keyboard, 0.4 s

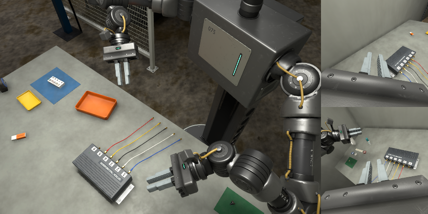R -122 555 505, 11 54 -83, -98 18 -1, 15. L -25 633 191, -91 36 -21, -9 32 94, 16. Base. Camera 1786, 0 81 59, 100 0 0

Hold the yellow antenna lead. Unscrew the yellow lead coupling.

R> a47 f59 s14 i5 e8 l3 L> a45 f51 w50 i6 q7 l1
